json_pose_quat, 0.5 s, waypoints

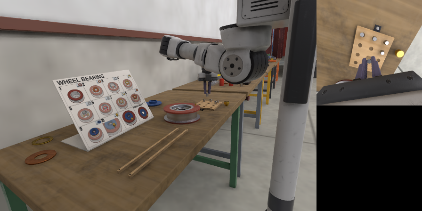R 532 -503 89, 2 -2 -100, -86 -50 0, 13. Base. Camera 127 597 324, 56 -79 -25, -82 -56 -7
{"arm": {"position": [0.532, -0.503, 0.089], "rotation": [0.004, 0.867, -0.498, 0.012], "gripper": 0.013}, "base": [0.000, 0.000, 0.000]}

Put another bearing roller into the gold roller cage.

{"arm": {"position": [0.545, -0.316, 0.108], "rotation": [0.001, 0.867, -0.498, 0.009], "gripper": 0.010}}
